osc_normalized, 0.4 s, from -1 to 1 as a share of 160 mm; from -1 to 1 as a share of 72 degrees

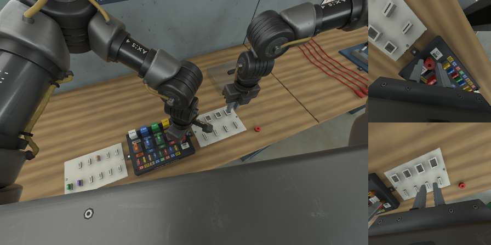R 414 -257 117, 0 0 -100, 7 -100 0, 18. L 340 -41 73, 0 0 -100, -73 68 0, 32. Base. Camera 114 -11 602, 47 -8 -88, -16 -99 0

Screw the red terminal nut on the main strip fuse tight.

[0.000, 0.000, 0.000, 0.000, 0.000, 0.000, 0.68, 0.002, 0.000, 0.000, 0.001, 0.002, 0.611, 0.42, 0.000, 0.000, 0.000]
